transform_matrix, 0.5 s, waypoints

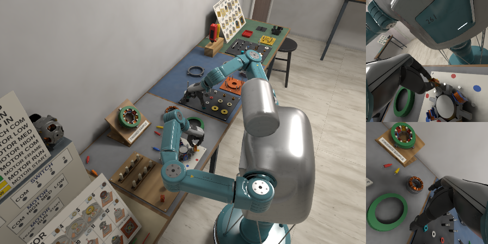R 468 -299 123, 0 0 -100, 97 -26 0, 72, tips 16 -12 123, 15 106 124, 6 43 74. L 403 -70 55, 0 0 -100, 86 51 0, 3, tips 15 -33 124, 16 -58 125, 7 -45 63. Base. Camera 245 750 1062, 18 -68 -71, -97 -26 0
right matrix: 0.258 0.966 -0.002 0.468 0.966 -0.258 -0.001 -0.299 -0.001 -0.002 -1.000 0.123; gripper: 0.072; thumb: 0.016 -0.012 0.123; index: 0.015 0.106 0.124; middle: 0.006 0.043 0.074
left matrix: -0.512 0.859 0.003 0.403 0.859 0.512 -0.002 -0.070 -0.003 0.001 -1.000 0.055; gripper: 0.003; thumb: 0.015 -0.033 0.124; index: 0.016 -0.058 0.125; middle: 0.007 -0.045 0.063
base: 0.000 0.000 0.000

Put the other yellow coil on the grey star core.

right matrix: 0.257 0.966 -0.002 0.468 0.966 -0.257 -0.001 -0.299 -0.001 -0.002 -1.000 0.124; index: 0.015 0.107 0.123
left matrix: -0.725 0.688 0.020 0.410 0.688 0.725 0.015 -0.068 -0.004 0.025 -1.000 0.050; gripper: 0.000; thumb: 0.017 -0.044 0.121; index: 0.018 -0.048 0.122
